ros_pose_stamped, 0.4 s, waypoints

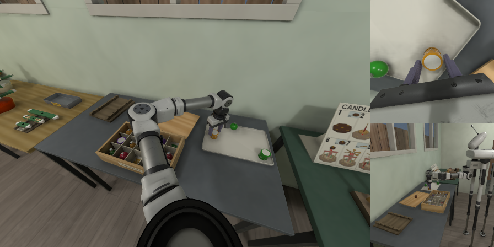R 747 -129 44, 0 2 -100, -52 86 1, 53. Base. Camera 252 6 583, 71 5 -70, 8 -100 0
pose: {position: {x: 0.7474, y: -0.1289, z: 0.0437}, orientation: {x: -0.268, y: 0.963, z: 0.008, w: 0.003}}
gripper: {position: 0.0533}
base: {forward: 0.0000, left: 0.0000, turn_left: 0.000}

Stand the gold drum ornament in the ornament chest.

pose: {position: {x: 0.7475, y: -0.1290, z: 0.0420}, orientation: {x: -0.268, y: 0.963, z: 0.007, w: 0.003}}
gripper: {position: 0.0503}
base: {forward: 0.0000, left: -0.0001, turn_left: 0.000}
